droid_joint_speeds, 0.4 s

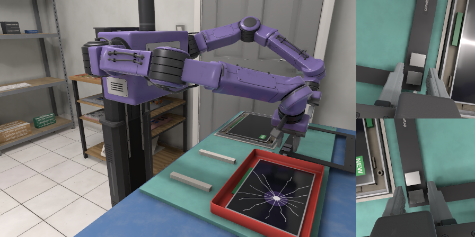R joints 92 9 72 58 -38 -71 -33, 595 45 44, -4 42 -90, 100 4 -3, 38. L joints 116 40 30 73 -6 -69 -71, 583 298 44, -1 -42 -91, -100 -5 3, 38. Torso joints 712. Base. Camera 738 -745 400, -55 76 -35, 81 59 -1

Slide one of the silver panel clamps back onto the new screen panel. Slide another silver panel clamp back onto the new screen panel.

[-0.01, -0.01, 0.00, -0.02, 0.01, 0.00, -0.01, 0.60, -0.01, 0.00, 0.00, -0.01, 0.00, 0.00, -0.01, 0.60, 0.000, 0.000, 0.000, 0.000]
